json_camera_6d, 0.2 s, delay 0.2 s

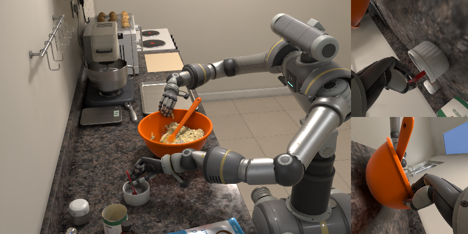R -35 -10 1637, -34 92 -20, 19 -14 -97, 0, tips 13 29 104, 18 41 105, 3 43 105, -10 47 102, -24 41 92. L -141 211 1282, -77 50 -39, 57 26 -78, 7, tips 12 -29 104, 20 -49 105, 5 -49 104, -8 -36 47, -18 -35 43. Camera 1769, -3 -89 -46
{"right": {"position": [-0.035, -0.010, 1.637], "rotation": [0.920, 0.371, 0.128, 0.193, -0.143, -0.971], "gripper": 0.000, "thumb": [0.013, 0.029, 0.104], "index": [0.018, 0.041, 0.105], "middle": [0.003, 0.043, 0.105], "ring": [-0.010, 0.047, 0.102], "little": [-0.024, 0.041, 0.092]}, "left": {"position": [-0.141, 0.211, 1.282], "rotation": [0.289, 0.824, 0.487, 0.567, 0.262, -0.781], "gripper": 0.007, "thumb": [0.012, -0.029, 0.104], "index": [0.020, -0.049, 0.105], "middle": [0.005, -0.049, 0.104], "ring": [-0.008, -0.036, 0.047], "little": [-0.018, -0.035, 0.043]}}

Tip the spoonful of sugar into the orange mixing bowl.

{"right": {"position": [-0.035, -0.010, 1.637], "rotation": [0.920, 0.370, 0.125, 0.191, -0.144, -0.971], "gripper": 0.000, "thumb": [0.016, 0.040, 0.101], "index": [0.018, 0.037, 0.103], "middle": [0.004, 0.039, 0.103], "ring": [-0.010, 0.043, 0.101], "little": [-0.023, 0.041, 0.092]}, "left": {"position": [-0.135, 0.210, 1.288], "rotation": [0.317, 0.752, 0.578, 0.740, 0.185, -0.646], "gripper": 0.000, "thumb": [0.014, -0.042, 0.100], "index": [0.018, -0.042, 0.103], "middle": [0.005, -0.044, 0.103], "ring": [-0.008, -0.036, 0.047], "little": [-0.018, -0.035, 0.043]}}
